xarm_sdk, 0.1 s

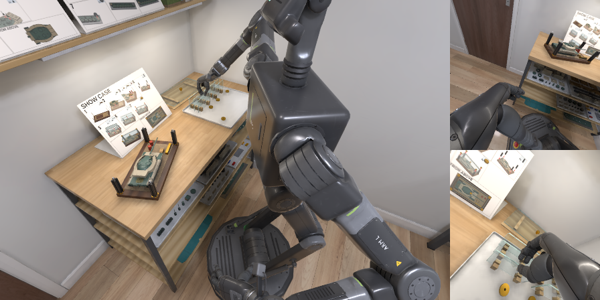R 207 -713 107, 6 -4 -100, 81 -58 7, 6, tips 15 36 124, 23 57 125, 6 58 125, -10 40 66, -21 39 60. L 153 258 55, -21 -72 -66, -97 9 21, 96, tips 15 12 123, 21 -106 124, 4 -106 125, -13 -107 122, -28 -104 102. Base. Camera 214 495 804, -8 -71 -70, -99 11 1
right.set_servo_cartesian([207.0, -712.7, 106.8, 175.9, -0.3, 54.5])
right.set_gripper_position(57)
right.move_thumb(14.9, 36.2, 124.4)
right.move_index(23.4, 57.4, 125.4)
right.move_middle(6.1, 57.9, 125.1)
right.move_ring(-10.1, 40.2, 66.4)
right.move_little(-21.0, 38.7, 59.6)
left.set_servo_cartesian([152.8, 257.6, 54.7, 162.2, -46.3, -82.2])
left.set_gripper_position(850)
left.move_thumb(15.1, 12.0, 123.1)
left.move_index(21.1, -105.7, 124.2)
left.move_middle(4.0, -106.2, 125.3)
left.move_ring(-12.5, -106.9, 121.5)
left.move_little(-28.1, -104.4, 102.2)
base.move(0.0, 0.0, 0.0)

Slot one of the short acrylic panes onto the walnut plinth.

right.set_servo_cartesian([206.8, -713.9, 88.5, 175.8, -0.1, 54.5])
right.set_gripper_position(56)
right.move_middle(6.4, 57.8, 125.3)
right.move_ring(-10.2, 40.2, 66.8)
right.move_little(-21.3, 38.9, 59.3)
left.set_servo_cartesian([152.7, 257.5, 54.7, 162.3, -46.4, -82.3])
base.move(0.1, 0.0, 0.0)
